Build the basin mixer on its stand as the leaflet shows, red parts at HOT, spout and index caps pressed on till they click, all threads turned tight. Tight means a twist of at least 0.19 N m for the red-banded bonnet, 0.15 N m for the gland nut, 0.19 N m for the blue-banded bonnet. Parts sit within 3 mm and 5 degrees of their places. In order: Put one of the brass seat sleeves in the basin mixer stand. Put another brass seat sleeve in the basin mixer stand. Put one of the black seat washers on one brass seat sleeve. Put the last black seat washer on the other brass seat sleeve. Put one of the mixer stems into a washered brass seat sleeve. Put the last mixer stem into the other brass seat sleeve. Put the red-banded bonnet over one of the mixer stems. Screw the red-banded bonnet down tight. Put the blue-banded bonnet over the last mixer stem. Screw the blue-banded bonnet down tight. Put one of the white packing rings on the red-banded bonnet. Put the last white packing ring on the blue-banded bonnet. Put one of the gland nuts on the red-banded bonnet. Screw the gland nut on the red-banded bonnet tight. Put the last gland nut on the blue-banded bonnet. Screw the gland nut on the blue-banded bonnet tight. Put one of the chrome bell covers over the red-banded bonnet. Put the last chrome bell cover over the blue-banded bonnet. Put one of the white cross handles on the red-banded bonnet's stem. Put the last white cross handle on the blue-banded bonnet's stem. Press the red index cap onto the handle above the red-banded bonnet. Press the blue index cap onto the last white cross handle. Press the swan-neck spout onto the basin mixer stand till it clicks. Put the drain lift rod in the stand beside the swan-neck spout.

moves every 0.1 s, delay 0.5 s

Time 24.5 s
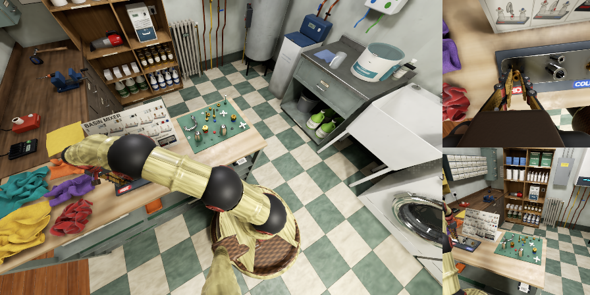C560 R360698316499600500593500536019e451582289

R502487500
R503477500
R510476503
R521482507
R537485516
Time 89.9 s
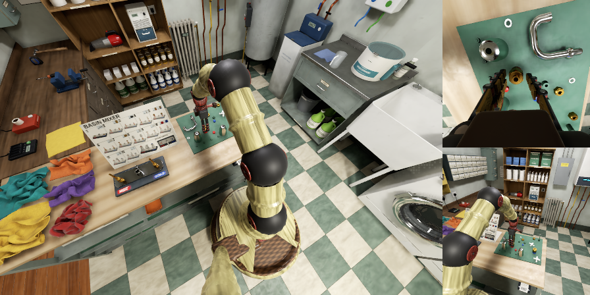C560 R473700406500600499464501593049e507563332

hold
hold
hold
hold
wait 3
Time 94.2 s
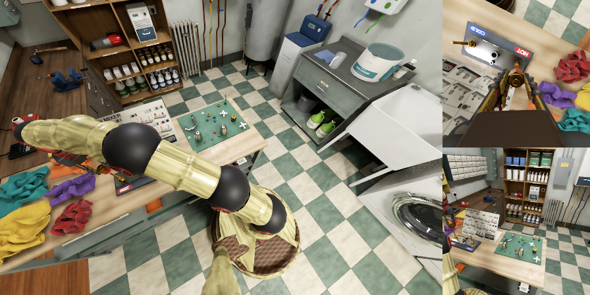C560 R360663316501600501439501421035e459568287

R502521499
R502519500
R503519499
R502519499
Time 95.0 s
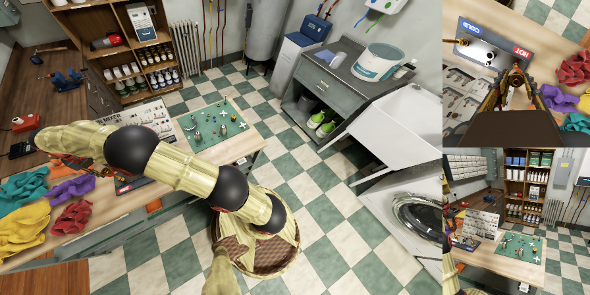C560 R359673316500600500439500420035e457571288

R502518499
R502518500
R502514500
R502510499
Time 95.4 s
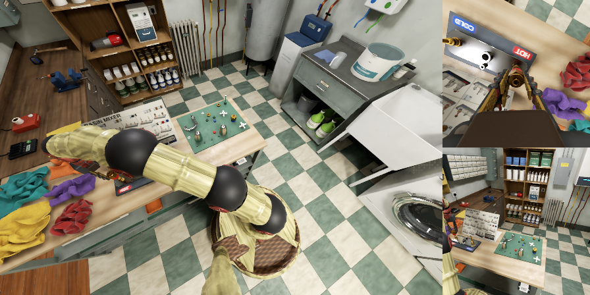C560 R359682316500600500439500420035e455575288

R502505499
R502504499
hold
hold
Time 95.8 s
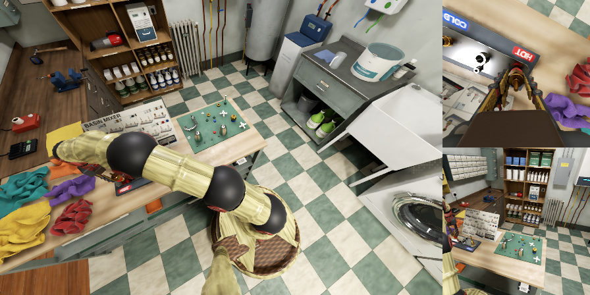C560 R360692316500600500439500420035e453579289

R502499499500514500500
R502499499500530500500
R502499499500543500500
R502499499500552500500
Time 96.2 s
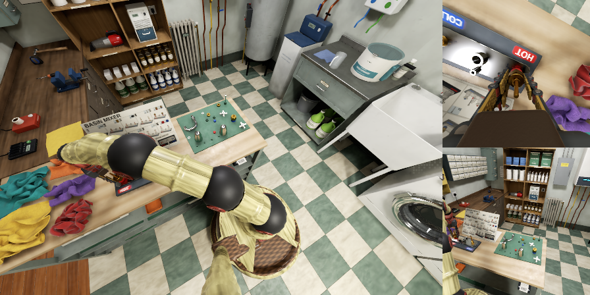C560 R359695316500600500439500420035e452580289

R502499499500557500500
R502499499500557500500
R502499499500557500500
R502499499500557500500
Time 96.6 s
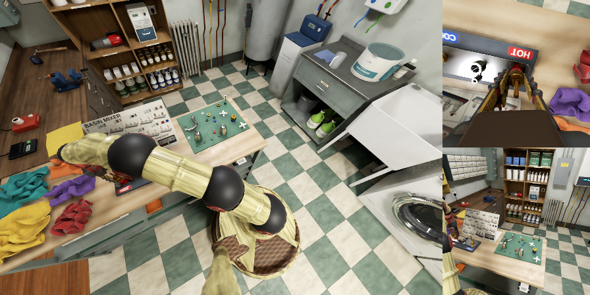C560 R359695316500600500419500442035e452581289

R502499499500557499500
R502499499500558499500
R502499499500558499500
R502499499500557499500
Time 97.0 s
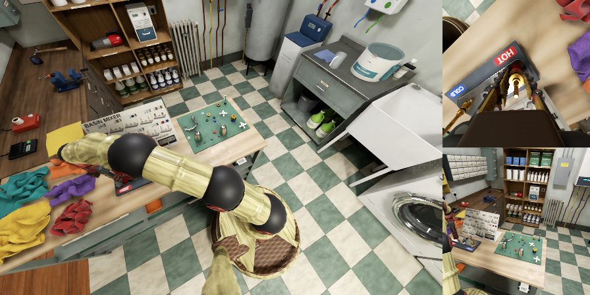C560 R359695316499600500403499523035e452580289

R502499499500557500500
R502499499500557500500
R502499499500557499500
R502499499500558499500
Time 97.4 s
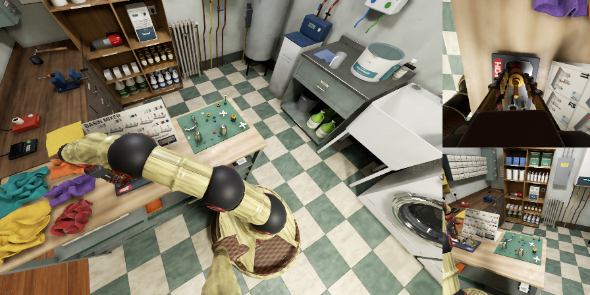C560 R359695316499600500455500589035e452580289

R502499499500558500500
R502499499500557500500
R502499499500557500500
R502499499500557500500
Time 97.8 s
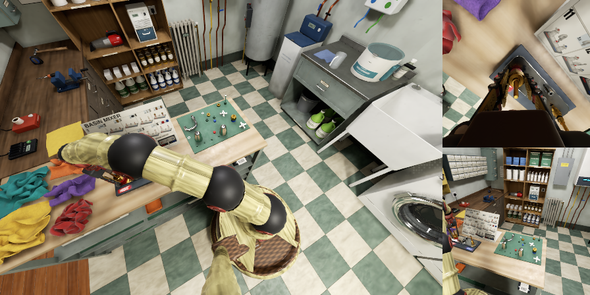C560 R359695316499600500538500592035e452580289

R502499499500557499500
R502499499500557499500
R502499499500558499500
R502498499500558499500
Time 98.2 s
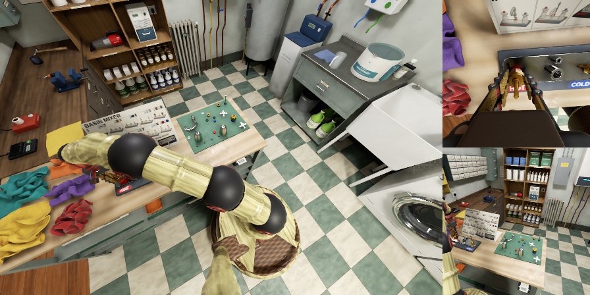C560 R359695316499600500598501519035e452580289

R502498498500557499500
R502498498500554499500
R502498498500542499500
R502498499500528499500
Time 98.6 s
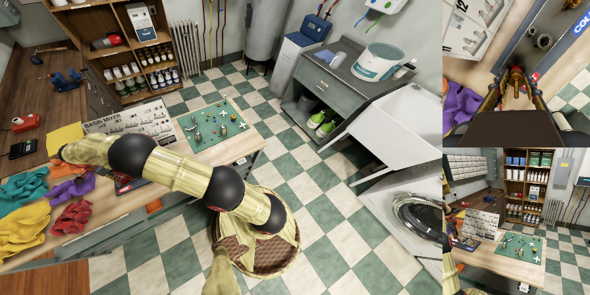C560 R359695316499600500585501447035e452581289

R502498499500514499500
hold
hold
R502499498500500500512
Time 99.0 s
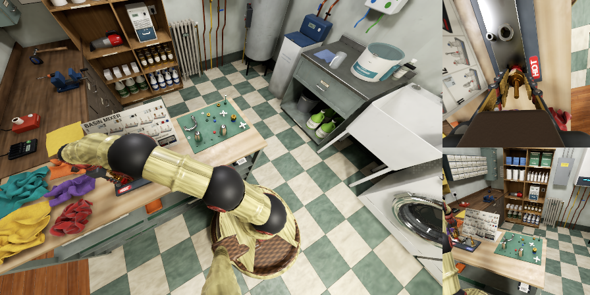C560 R359695316499600500518500402035e452580289

hold
hold
hold
hold
hold
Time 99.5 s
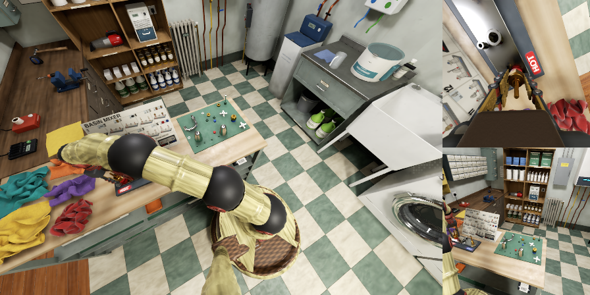C560 R359695316499600500500500400035e452581289

R501497501500497500500
R501497500500486500500
R502498500500472500500
R502498499500457500500
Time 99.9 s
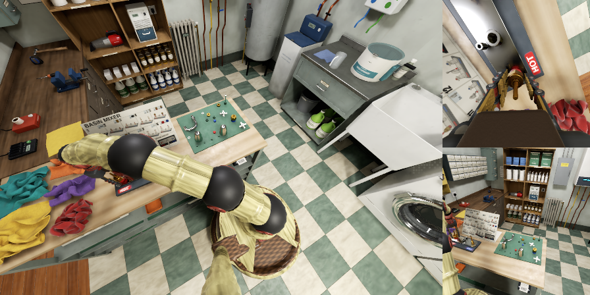C560 R360696316500600500500500400044e452581289

R502497500500447500500
R501497500500443500500
R502498500499442500500
R502498499499442500500
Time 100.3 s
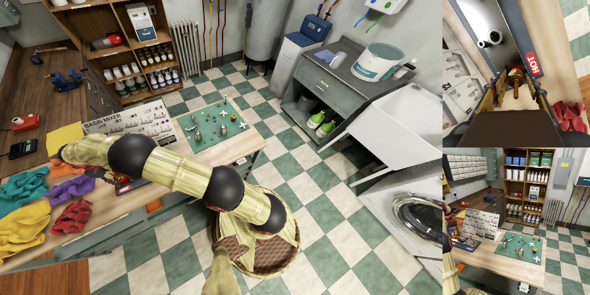C560 R359695316500600500509500400047e452581289

R502498500500443500500
R501498500500443500500
R501498499499442500500
R501498499499442500500
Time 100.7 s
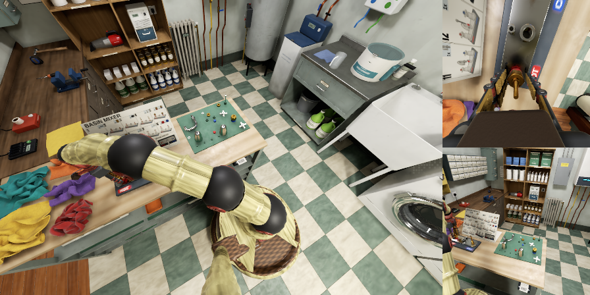C560 R359695316500600501574500433047e452581289

R502498500500443501500
R502498500500443501500
R501497500500442500500
R501498499500442500500
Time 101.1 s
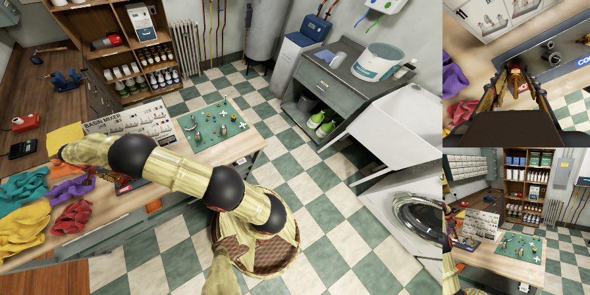C560 R360695316500600500599500513047e452581289

R501499499500443500500
R502498499500443500500
R501497499500442500500
R501498499500442500500
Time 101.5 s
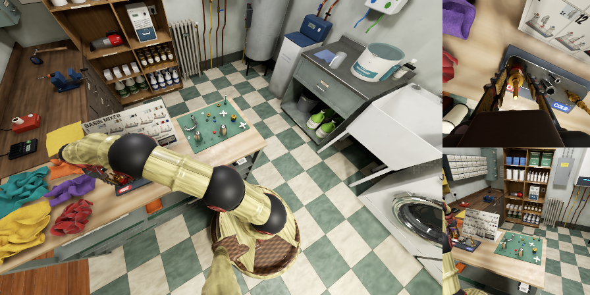C560 R360695316499600500553500585047e452581289

R502498499499442500500
R502498499499443500500
R502498500500443501500
R502498500500443501500
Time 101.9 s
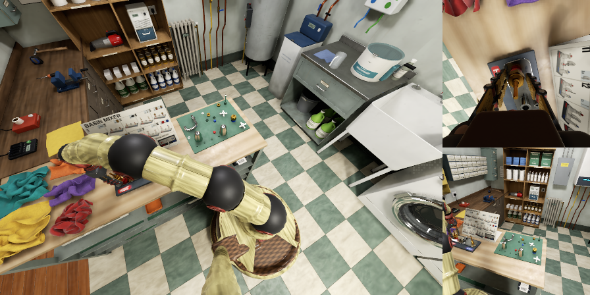C560 R359695316500600500469500595047e452581289

R502497499500446500500
R501498499500457500500
R501499499500471500479
R502498500500486500500
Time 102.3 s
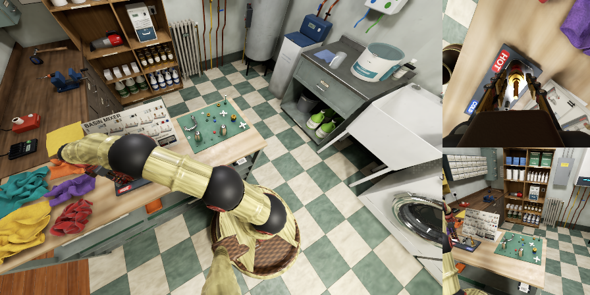C560 R359695316500600499407500537047e451581289

hold
hold
R501498499
hold
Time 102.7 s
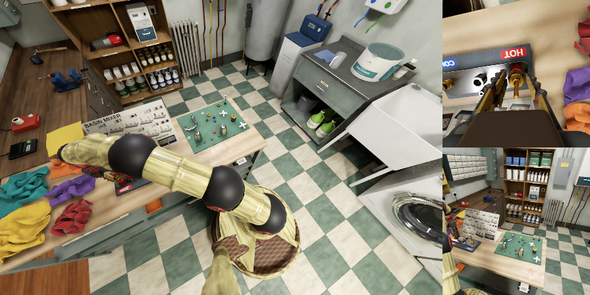C560 R359695316500600500410500457047e451581289

hold
hold
R502498499500502500500
R502498499500514500500
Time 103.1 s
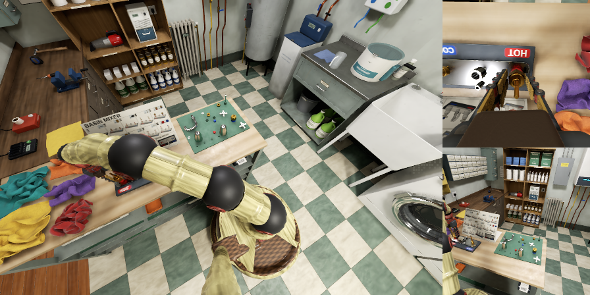C560 R360695316500600500413500450038e452581289

R502498499500529500500
R502498499500543500500
R502498499500553500500
R502498499500557500500
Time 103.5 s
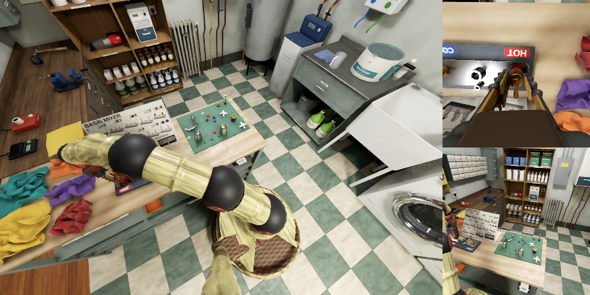C560 R359695316500600500413500450035e451581289

R502498499501557500500
R502498499501557500500
R502498499500558500500
R502498500500558500500
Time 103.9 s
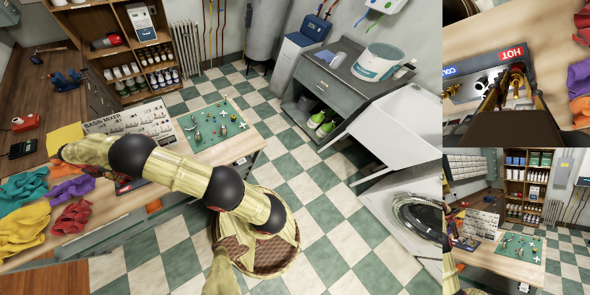C560 R359695316500600500401500488035e452581289

R502498500500558500500
R502498499500558500500
R502498499500557500500
R502498499500557500500
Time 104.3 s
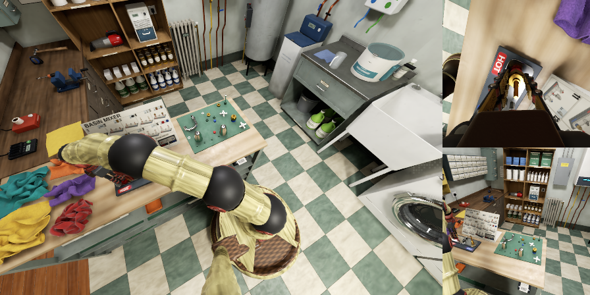C560 R360695316499600500427500568035e452581289

R502498499500558499500
R502498499500558499500
R502498499501558499500
R502498499501558500500
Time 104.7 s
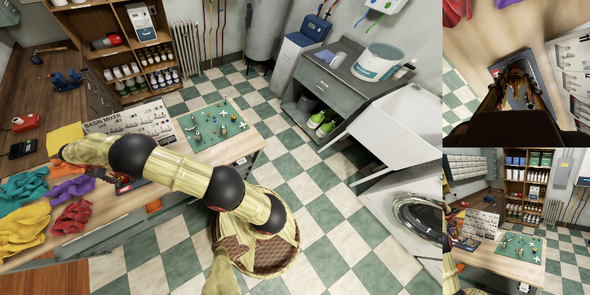C560 R360695316499600500506500600035e452581289

R502498499501558500500
R502498499500557499500
R502498499500557499500
R502498499500558499500
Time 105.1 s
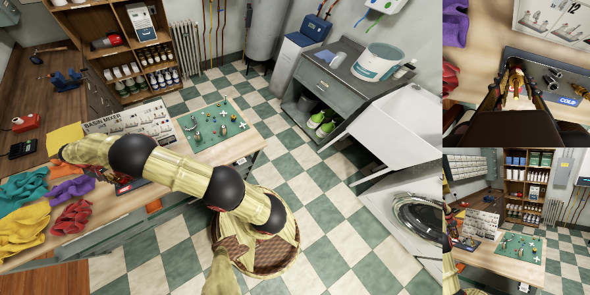C560 R359695316499600500580501560035e452581289

R502498499500558499500
R502498499500557499500
R502498499500554499500
R502498499500543499500
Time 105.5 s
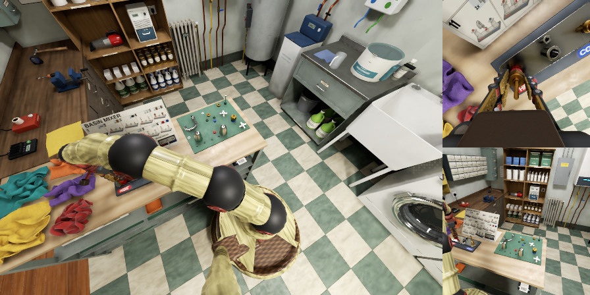C560 R359695316499600500597501477035e452581289

R502498499500529499500
R502498499500515499500
Re493505501
hold
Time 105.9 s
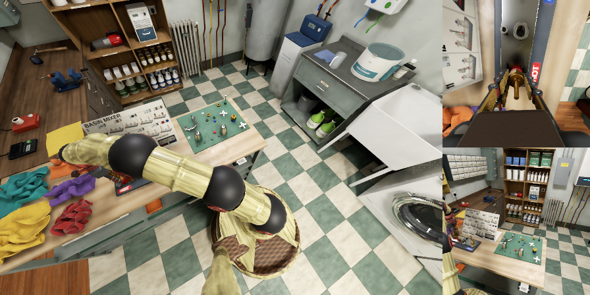C560 R359695316499600500545500411035e452581289

hold
R502498499500500500512
hold
hold
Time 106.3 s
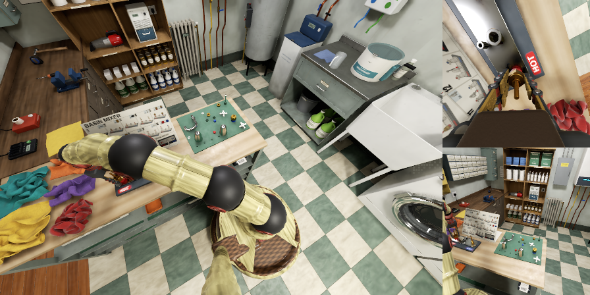C560 R359696316499600500500500400035e452581289

hold
hold
hold
R501498500500497500500
R501498500500485500500
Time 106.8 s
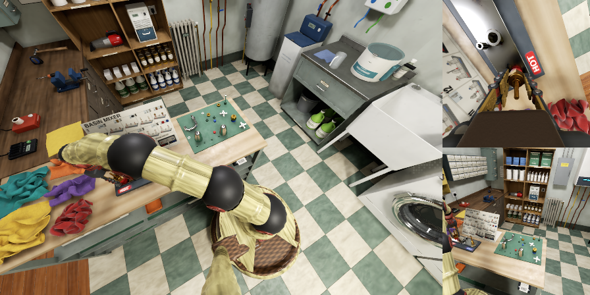C560 R359696316499600500499500400035e452580289

R501498500500471500500
R502498499500457500500
R502498499500448500500
R502498499500444500500
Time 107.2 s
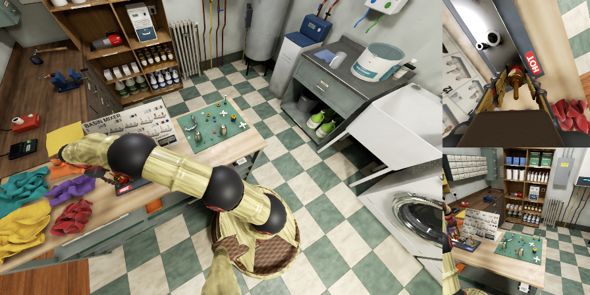C560 R360696316500600500499500400047e451581289

R501498500500442500500
R501498500499442500500
R502498500499442500500
R502498500500443500500
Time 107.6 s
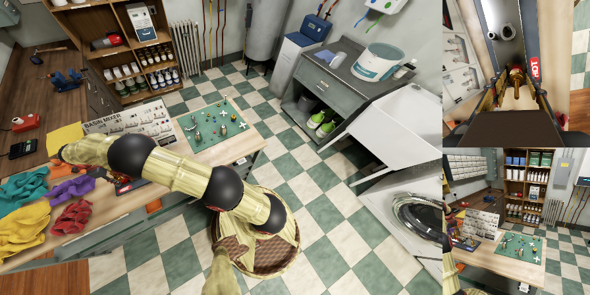C560 R359696316500600500539500408047e451581289

R502497499500443500500
R501497499500442500500
R501498499499442500500
R501498499499443500500
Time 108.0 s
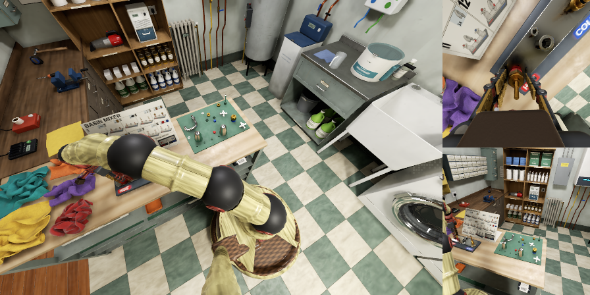C560 R359696316500600500595500470047e451581289

R502498500500443501500
R502498500500442501500
R502498499500442500500
R501497499500443500500
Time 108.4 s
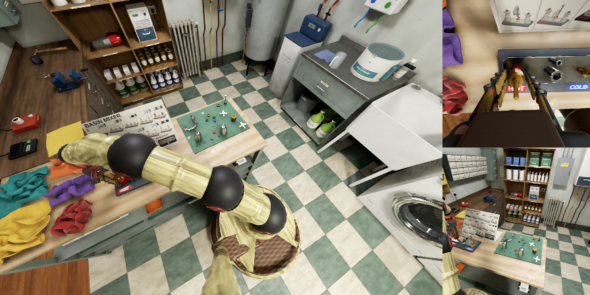C560 R359695316500600500584500554047e451581289

R501498499500443500500
R501498500500442500500
R501498500500442500500
R502498499499443500500
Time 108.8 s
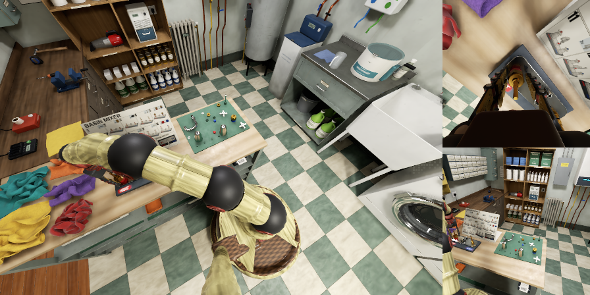C560 R360696316499600500512500599047e452581289

R502498499499443500500
R502498500500443501500
R501498499500445501500
R501498499500457500500
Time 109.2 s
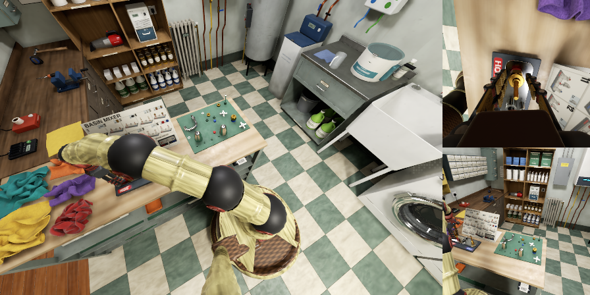C560 R359696316500600500432500573047e451581289

R501497499500472500479
R502498499500486500500
hold
hold
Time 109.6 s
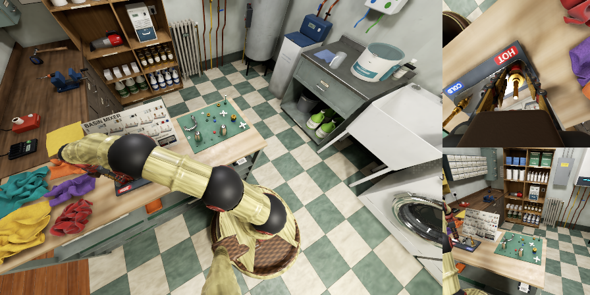C560 R359696316500600500400500495047e451581289

hold
hold
hold
hold
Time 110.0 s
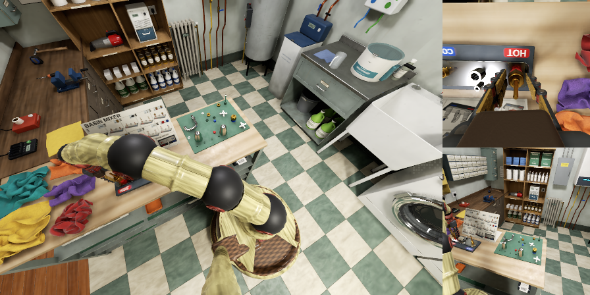C560 R359696316500600500413500451047e451581289

hold
hold
R501497500500502500500
R501498500500514500500
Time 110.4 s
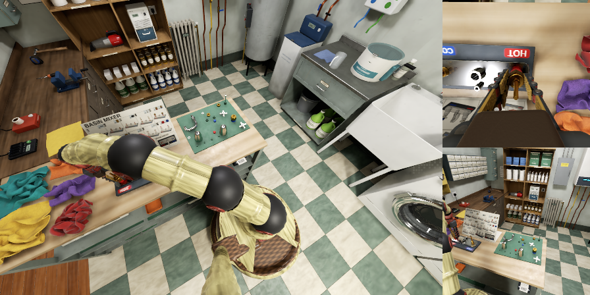C560 R359696316500600500413500450035e451581289

R501498500500529501500
R501498500500543500500
R501498500500553500500
R502498500501557500500
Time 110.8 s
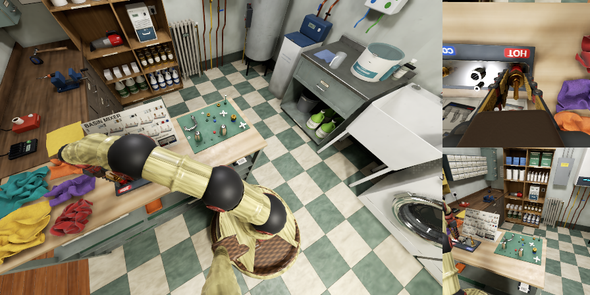C560 R359696316500600500413500450035e451581289

R502498500501557500500
R502498500501557500500
R502498500501558500500
R502498500501558500500
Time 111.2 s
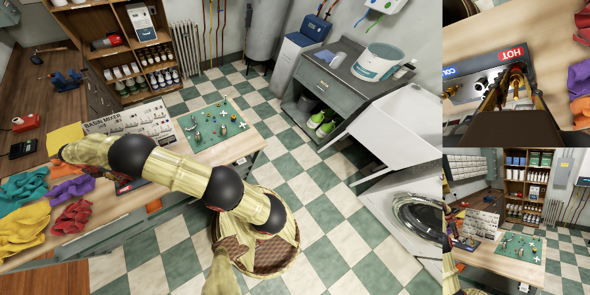C560 R359696316500600500400500499035e451581290

R502498500501557500500
R502498500501557499500
R502498500501558499500
R502498499501558500500
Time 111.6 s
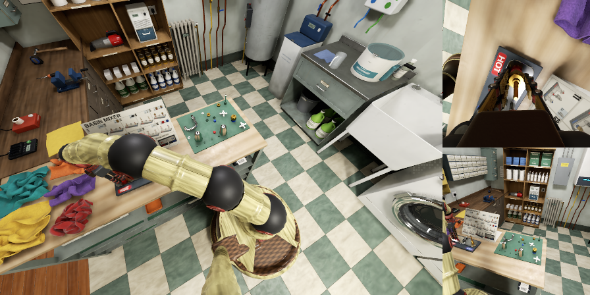C560 R359696316499600499427500568035e452581290

R502498499501558500500
R502498499501557500500
R502498499501557500500
R502498499501558499500
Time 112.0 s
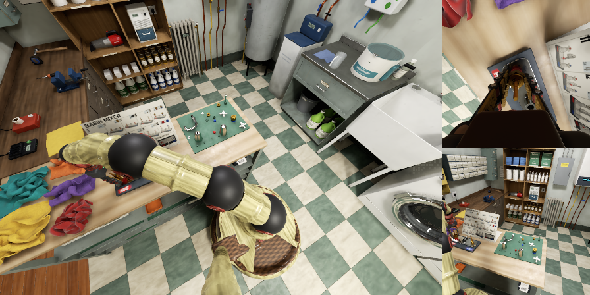C560 R359696316499600500516500599035e452581290

R502498499501558499500
R502498499501558499500
R502498499500558499500
R502498499500557500500
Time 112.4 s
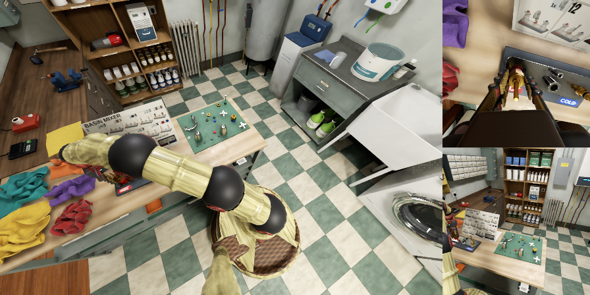C560 R359696316499600500580501560035e452581289

R502498499500557500500
R501498499500557499500
R501498499500555499500
R501498499500543500500
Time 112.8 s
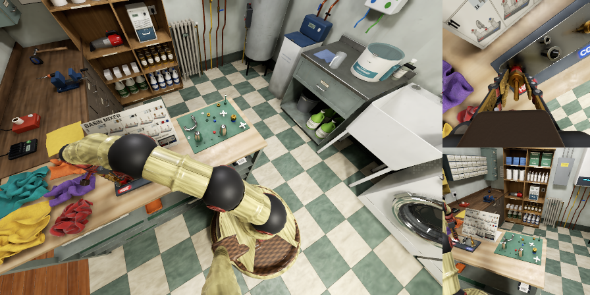C560 R359696316499600500594501467035e452581289

R501498499500528500500
R501497499500514500500
R501497499500505500500
hold
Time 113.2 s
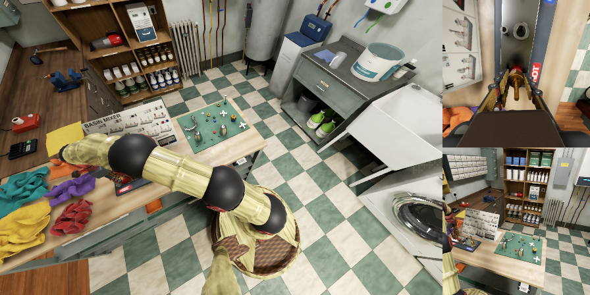C560 R359696316500600500546500411035e451581289

hold
R501497499500500500512
hold
hold
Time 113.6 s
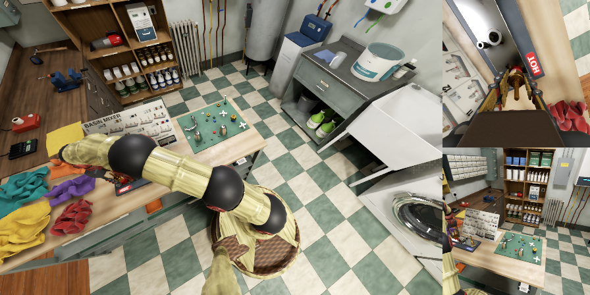C560 R359696316500600500501500400035e451581289

hold
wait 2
R502499500
hold
R502498500500497500500
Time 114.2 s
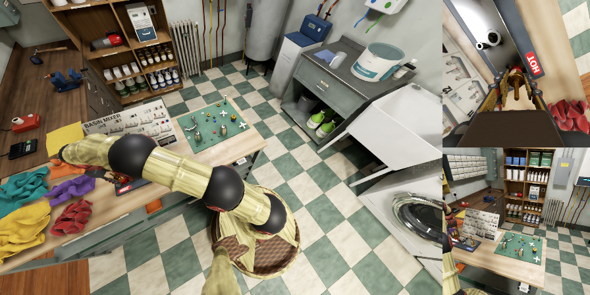C560 R359696316500600500500500400035e451581289

R502498499500486500500
R502498499500473500500
R502498499500459500500
R502498499500450500500
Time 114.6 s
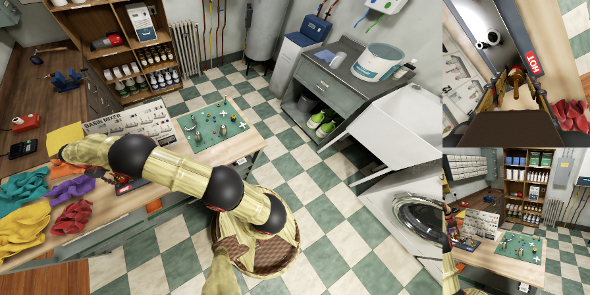C560 R359696316500600500500500400047e451581289

R502498500500446501500
R501498500499444501500
R501497500500444500500
R502498499500445500500
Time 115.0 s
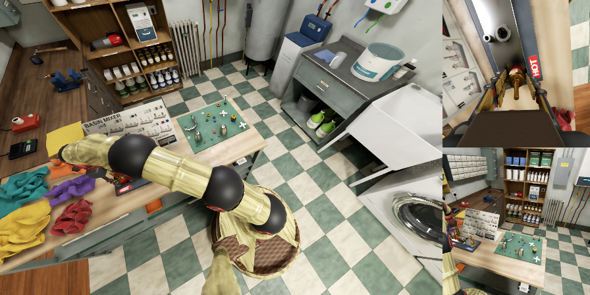C560 R359696316500600500529500404047e451581289

R502498499500445500500
R502498500500444500500
R501498499500444500500
R501498499500445500500
